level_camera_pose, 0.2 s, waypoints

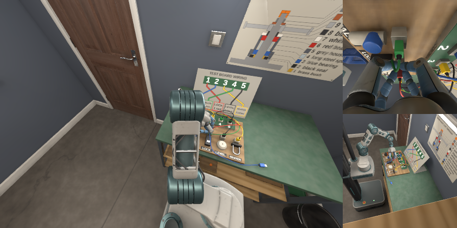R 236 635 368, 54 82 -20, 79 -40 47, 18, tips 0 -17 156, 12 0 154, 0 20 156, -21 0 156. Base. Head 20 52. Camera 706, 0 79 62, 100 0 0
R559659342554582480579460547018t500500500i500500500m500500500r500500500 B500500500 E500500

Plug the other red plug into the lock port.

R559659342554582480579460547003t500500499m500495498r504500498
